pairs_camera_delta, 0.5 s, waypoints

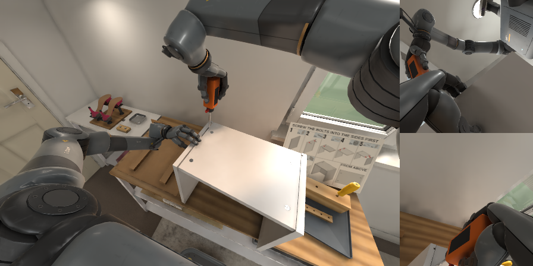R 39 -136 506, 5 69 72, 73 -52 45, 35, tips 7 19 122, 25 68 125, 6 73 126, -14 61 121. L -28 53 592, 82 57 -5, -31 52 79, 58, tips 18 -13 123, 27 -88 125, 6 -88 125, -13 -41 67. Base. Head 22 45. Camera 1532, 0 -71 -70

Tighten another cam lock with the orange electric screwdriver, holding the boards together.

R: position x=+1 y=-3 z=+4 rotation rx=-0.4 ry=+0.0 rz=+0.0 grip=-15 thumb thumb_x=+8 thumb_y=+33 thumb_z=-9 index index_x=-2 index_y=-21 index_z=-8 middle middle_x=+0 middle_y=-15 middle_z=-5 ring ring_x=+0 ring_y=+0 ring_z=+0 | L: position x=+3 y=+11 z=+11 rotation rx=-1.6 ry=+0.7 rz=-1.1 grip=-16 thumb thumb_x=-2 thumb_y=-7 thumb_z=+0 index index_x=-3 index_y=+32 index_z=-6 middle middle_x=+0 middle_y=+27 middle_z=-9 ring ring_x=+0 ring_y=+0 ring_z=+0 | base forward=+0 left=+0 turn_left=-0.1 | head pan=-0.1 tilt=+0.0
